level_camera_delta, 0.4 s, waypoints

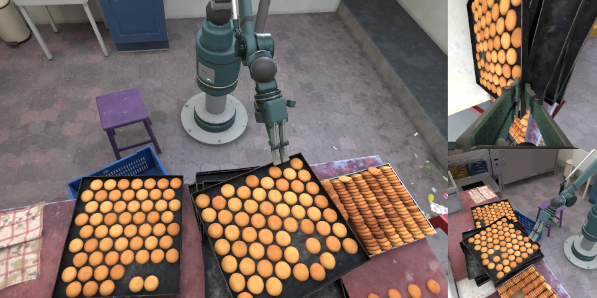R 256 785 448, 28 72 -64, -29 70 66, 11. Camera 991, 6 86 51, 100 -7 0

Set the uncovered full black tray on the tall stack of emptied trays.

R478501456499502500496
